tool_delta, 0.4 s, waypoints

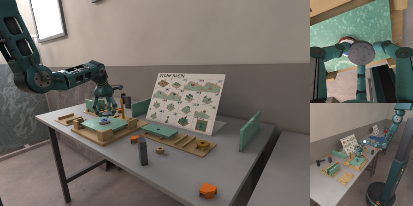R -266 278 889, 1 100 0, 1 0 -100, 50, tips 0 -33 152, 29 17 152, -29 17 152. Base. Camera 383, -2 26 96, 100 7 0

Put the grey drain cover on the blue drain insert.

R472475510500499494485t500508498i490495497m510494497 B500500500
